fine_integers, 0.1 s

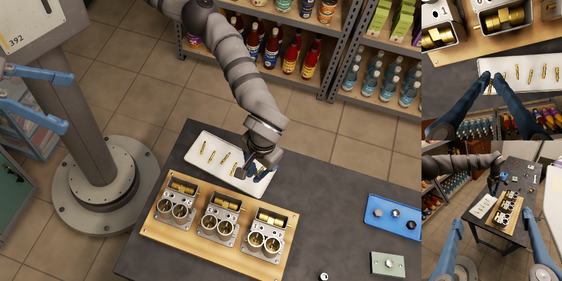R 425 -88 1215, 57 62 -54, 80 -57 19, 124. L 713 201 893, 0 -1 -100, -100 -3 0, 6. Camera 962 -204 1855, -36 35 -86, 70 72 0
42483,-8812,121523,-21933,-12796,-13178,12400,71264,20111,89300,22525,-21870,120,629

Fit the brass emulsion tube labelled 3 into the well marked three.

42477,-8797,121529,-21932,-12798,-13179,12400,71181,19552,90889,22236,-21026,1875,698
